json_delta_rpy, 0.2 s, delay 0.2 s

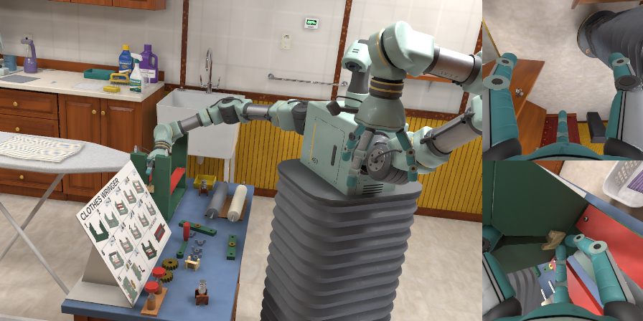R 514 -468 128, 35 69 -63, -31 -55 -77, 61, tips 0 -92 138, 11 7 147, -10 2 145. L 271 408 528, 0 0 -100, 0 -100 0, 142, tips 0 82 147, 71 -41 147, -71 -41 147. Base. Camera 848 1089 840, -38 -86 -35, -92 37 9

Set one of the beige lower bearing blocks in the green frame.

{"right": {"position": {"x": 0.1, "y": -0.4, "z": -0.2}, "grip": 0.45, "thumb": {"thumb_x": 0.0, "thumb_y": -1.8, "thumb_z": -0.5}}}
